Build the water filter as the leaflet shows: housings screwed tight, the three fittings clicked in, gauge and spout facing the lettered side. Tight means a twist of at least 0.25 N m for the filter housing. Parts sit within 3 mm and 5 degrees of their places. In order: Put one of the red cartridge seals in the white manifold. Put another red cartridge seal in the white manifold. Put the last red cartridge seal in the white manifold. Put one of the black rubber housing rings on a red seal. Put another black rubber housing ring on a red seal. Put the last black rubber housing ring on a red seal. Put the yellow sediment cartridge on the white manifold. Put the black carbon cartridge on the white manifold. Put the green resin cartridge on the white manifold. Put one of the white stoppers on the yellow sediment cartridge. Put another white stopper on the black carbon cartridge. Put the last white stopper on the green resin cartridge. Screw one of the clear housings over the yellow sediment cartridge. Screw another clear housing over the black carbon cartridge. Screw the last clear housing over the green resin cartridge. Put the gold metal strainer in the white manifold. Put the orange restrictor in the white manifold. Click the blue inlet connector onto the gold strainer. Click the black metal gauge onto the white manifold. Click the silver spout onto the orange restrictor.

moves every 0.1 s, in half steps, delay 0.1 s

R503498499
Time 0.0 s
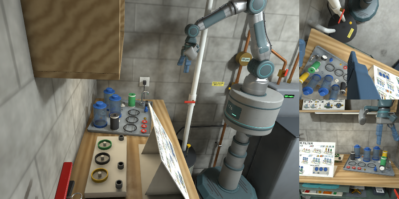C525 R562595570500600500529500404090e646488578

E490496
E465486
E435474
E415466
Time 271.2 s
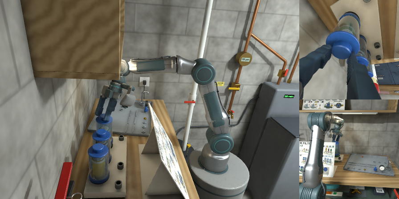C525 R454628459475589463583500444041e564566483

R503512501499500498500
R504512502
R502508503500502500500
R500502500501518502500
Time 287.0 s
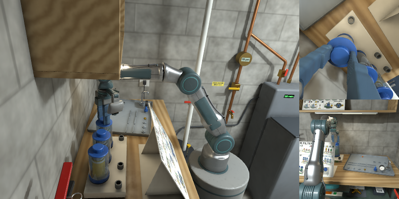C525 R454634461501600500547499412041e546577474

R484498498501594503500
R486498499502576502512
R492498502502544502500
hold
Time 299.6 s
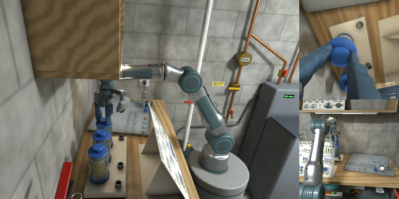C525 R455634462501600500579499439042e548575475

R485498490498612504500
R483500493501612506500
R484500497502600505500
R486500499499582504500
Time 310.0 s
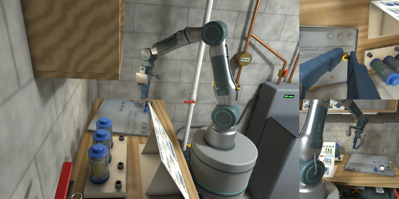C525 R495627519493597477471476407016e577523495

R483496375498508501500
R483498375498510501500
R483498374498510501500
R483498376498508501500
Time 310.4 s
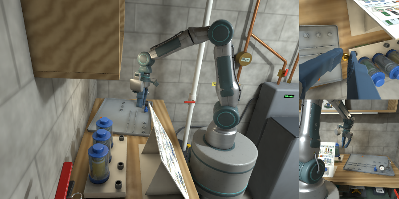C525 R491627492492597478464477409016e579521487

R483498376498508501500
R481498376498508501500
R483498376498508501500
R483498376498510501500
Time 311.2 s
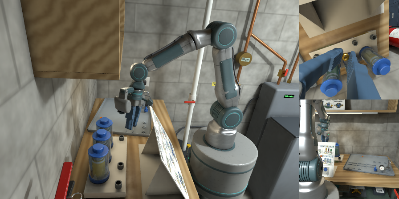C525 R483628438490598481453478415016e571524472

R482522379496508500500
R484536385498508501500
R486558396498508501500
R490578412498506501500
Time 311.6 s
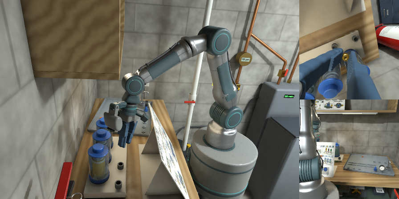C525 R479634412489598481447478418016e561530460

R492594436498504501500
R494602458498504501500
R498586479
R501560494
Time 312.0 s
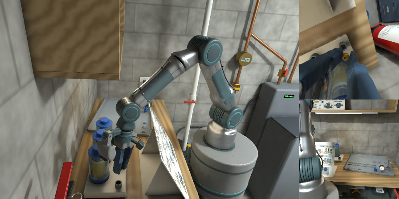C525 R477655399489598482444479420016e552539451

R503530501
R501508502
hold
hold
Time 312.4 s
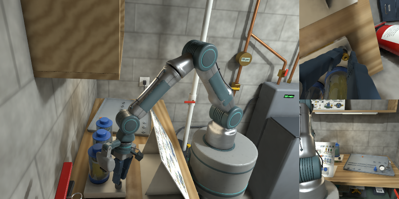C525 R477661399488597481445478420016e550540450

hold
hold
R502498503
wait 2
R504496502
hold
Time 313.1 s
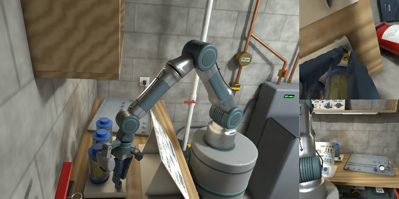C525 R477661399488597481445478420016e550540450

hold
R502506503
R502516506499500503500
R503518505
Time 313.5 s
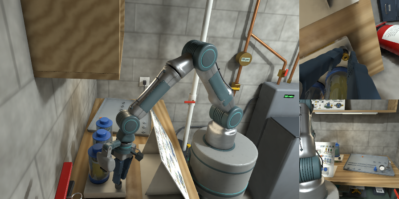C525 R477663400487597481445477420016e549541450

R505512504500500500506
R503504501
hold
hold
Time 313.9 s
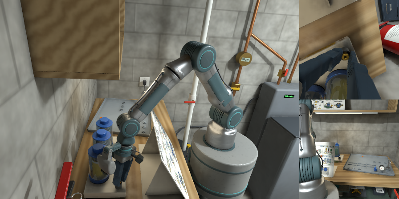C525 R477665400488597481445477420022e549542449

hold
hold
R500496500
hold
hold
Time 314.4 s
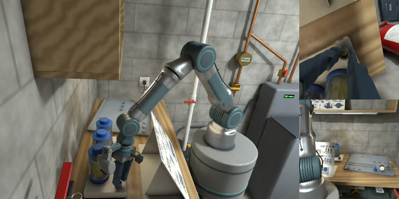C525 R477665400488597481445477420022e548542449

hold
R504478509499496503500
R503458525499490503500
R501446559502476506500
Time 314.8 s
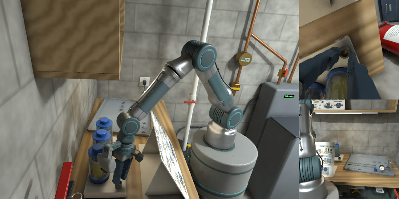C525 R477661402487597480448476418022e551539452

R498450594505464508500
R497456614505458509500
R496464621503458507500
R494474624504464505500
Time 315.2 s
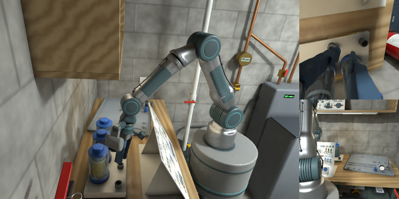C525 R476651425487597478476476406022e556532465

R493480624502472501500
R489486625502480498500
R486490626499486496500
R481498625499492494500
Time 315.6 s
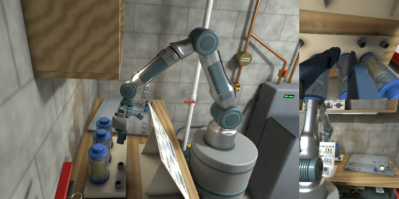C525 R473648451490597476492475403022e556531477

R478504625499494492503
R470508621499496492503
R463514619500498494503
R456520615500500496500
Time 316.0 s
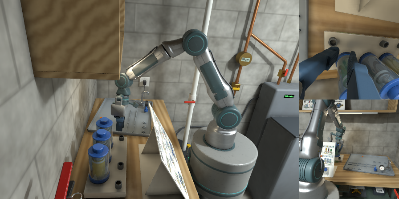C525 R466650478496596474494474404025e548536488

R449522612500500498500
R445526610500498498500
R443528608
R438532604502500500500
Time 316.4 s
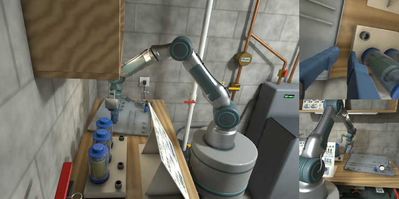C525 R454656502499596473495473404025e535547500

R435532600
R435534600
R435534600502500502500
R435534596
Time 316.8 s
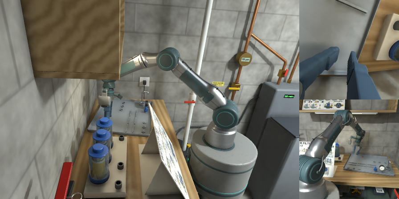C525 R439663524499596473495473404025e523566512

R438532589
R451526572
R466518548
R485506523502500502500
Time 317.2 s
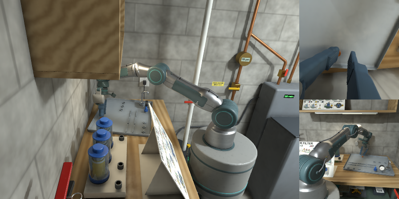C525 R428669540499596473495473404025e515589520

R496500504
hold
hold
hold
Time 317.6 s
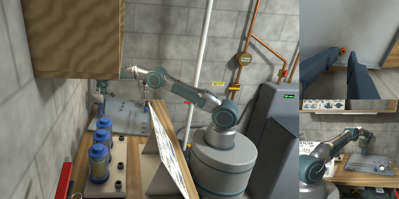C525 R427670541498597474496474404025e515590521

hold
R506498496
hold
hold
hold
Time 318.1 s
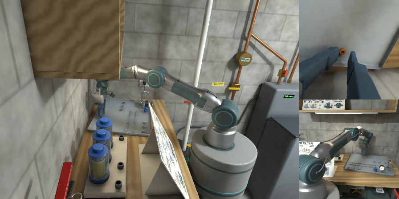C525 R428670540498597474496474404025e515590521

R502510498
R502524496
R502530496
R502528500500500500500
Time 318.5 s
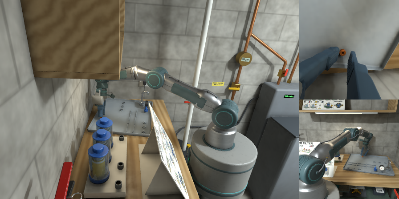C525 R427673540499597474496474404025e514592521

R504522502
R504516502
hold
R504510498500500498491
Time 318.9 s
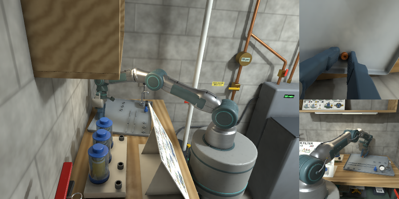C525 R427677540498597474496474403024e514594521

hold
R504508498498500500500
hold
hold
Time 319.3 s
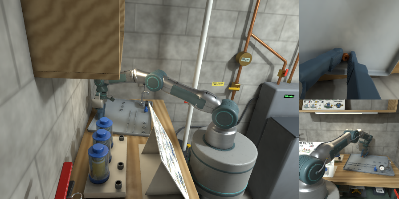C525 R427677541499597474495474403017e514595521

R504496496
R504488496
R504476498
R504470500
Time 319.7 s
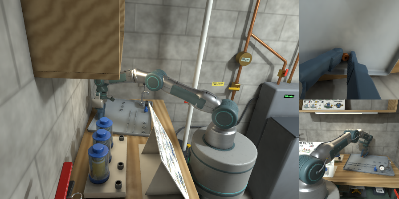C525 R427676540499597474495474404017e514593521

R504480500
hold
hold
R506478494
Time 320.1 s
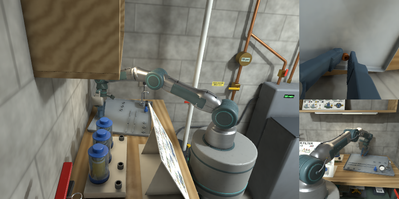C525 R427673540499597474495474404017e514592521

R511458487500498500500
R526440467500490500500
R546438442498484498500
R559448423498478498500
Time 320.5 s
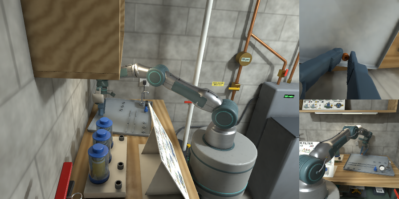C525 R431665535500596474500474404017e518578517

R567466413498476498500
R570480408498474498500
R571488405496474498500
R572492406496474497500
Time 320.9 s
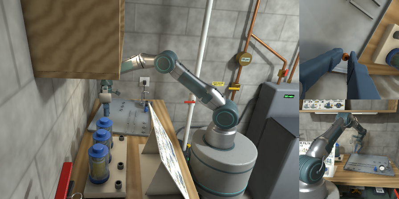C525 R445658516506596473517472405017e527559506

R573496407495474497500
R572498407495474497500
R571500407494474498500
R569502410494474498500
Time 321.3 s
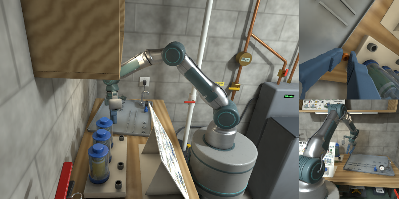C525 R460658496512595472535469411017e534548496

R563506418494476498500
R548510439495482497500
R533514461496490498500
R514508483
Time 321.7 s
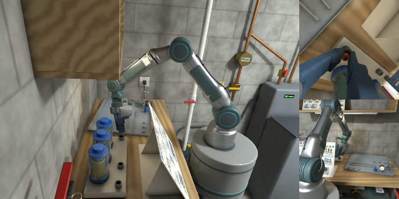C525 R472660480517594471548466419017e537544490

R505500496498498499500
hold
hold
hold
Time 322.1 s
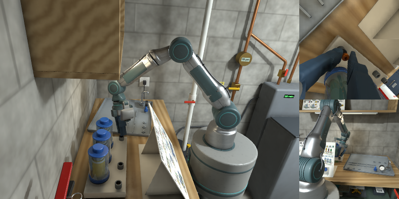C525 R473661479518594471549466420017e537544490

hold
R502496504
hold
hold
hold
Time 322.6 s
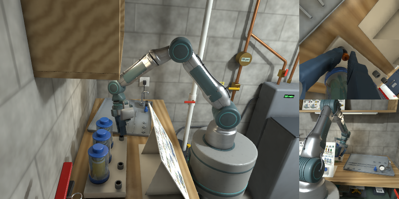C525 R473661479518594471549465420017e537544490

R500506500499500502500
R497514501
R497514501
R500510500499502502506
R503504499
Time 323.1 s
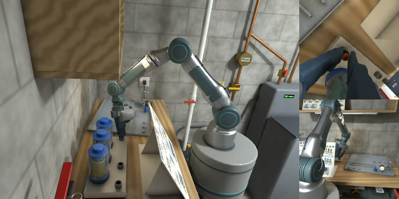C525 R472664479518594470549465420017e536545490

hold
hold
hold
hold
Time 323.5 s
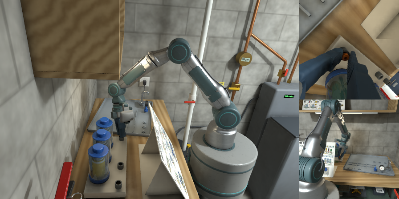C525 R472664479517594470548465420017e536545490

hold
hold
hold
R503498499
R504496498
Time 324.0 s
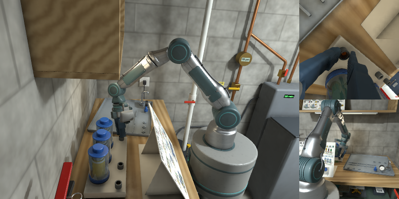C525 R472664479517594470548465420023e536545490

hold
hold
hold
R506480510501504498500
R509464524503510499503
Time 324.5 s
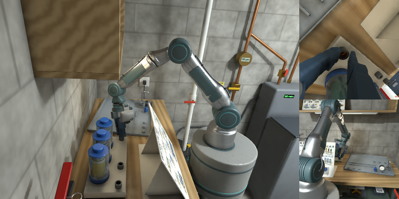C525 R473664479517594470548465419023e537545490

R519462559508524498500
R528470591514540496504
R532482610516550494500
R533490617515554495506
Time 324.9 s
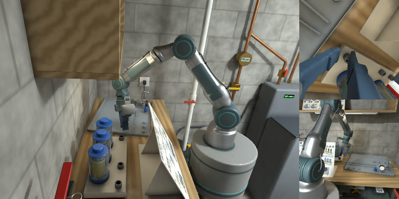C525 R476657494513596473528471408023e544539496

R533496618514554495500
R535498618515554496508
R535500618514554499500
R535502618514554499500
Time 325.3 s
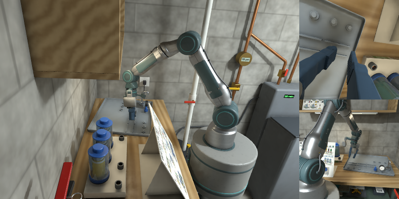C525 R483657519506598479487480403031e551536506

R534504618514554500500
R533502618513556501504
R534504618509556501500
R533506618508556503500
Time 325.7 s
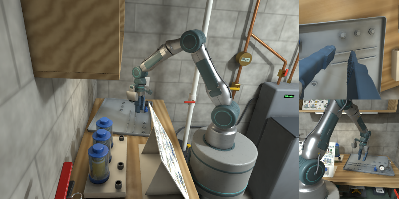C525 R490658545499599486448487415035e556537515

R531510614509554503500
R531512605508550504500
R524514579506538503500
R514516553506524502503
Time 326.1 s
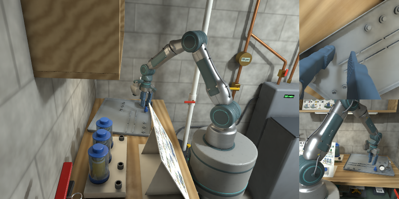C525 R497660569492599492420489441035e559539524

R507510522504512501500
R502502504
hold
hold
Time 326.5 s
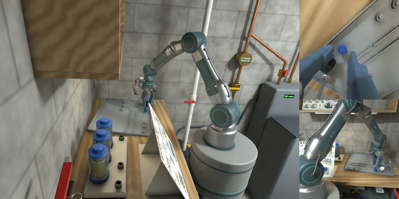C525 R498662574491599494416489447038e559540526

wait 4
R499498494
hold
hold
hold
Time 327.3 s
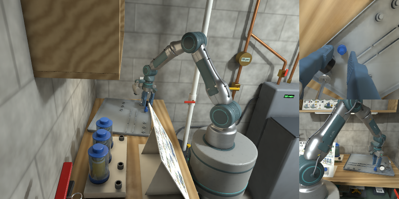C525 R498663573491599494416489447038e558540526

R501514498
R500532500
R500542500
R501540498
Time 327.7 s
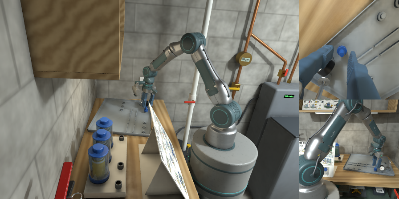C525 R498668574491599494416490447038e556543528

R504532498
R504520498
R503508499
hold
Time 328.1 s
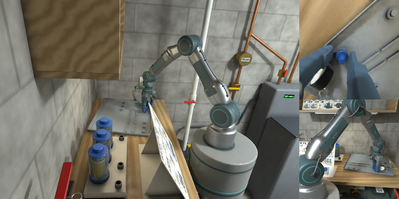C525 R498674574491599494416489447038e554545530

hold
R499498497500500500481
hold
hold
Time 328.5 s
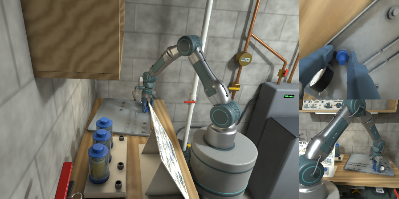C525 R498674574491599494416490447027e554545530

hold
R500496496
R500484496
R500472496500500500492
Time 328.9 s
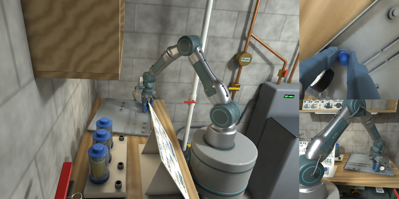C525 R498674574491599494416490447026e555545530

R499462497
R501462498
R501474498
hold
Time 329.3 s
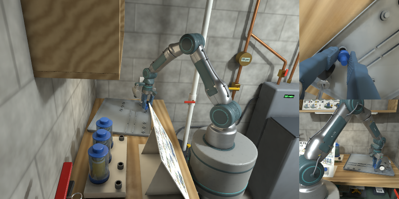C525 R498667574491599494416489447026e557542528

hold
hold
R499486478500498500500
R493474455500496500500
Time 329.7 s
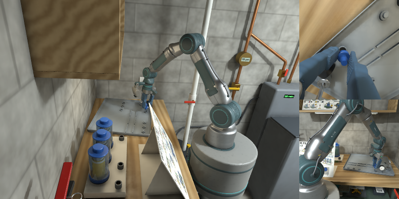C525 R498666572491599494416489447026e557541527

R485458426501494498500
R483450405498494496500
R482444394498492496500
R481444390498492496500
